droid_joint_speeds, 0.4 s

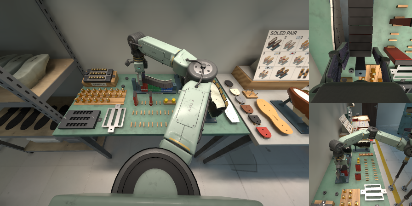R joints 31 103 -89 81 -77 93 -41, 800 102 99, 0 0 -100, -100 -3 0, 61. Torso joints 618. Base. Head 1 50. Camera 233 2 543, 64 1 -77, 2 -100 0

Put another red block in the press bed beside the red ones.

[0.00, 0.02, 0.01, -0.01, 0.01, 0.02, 0.00, 0.48, 0.000, 0.000, 0.000, 0.000, 0.00, 0.00]
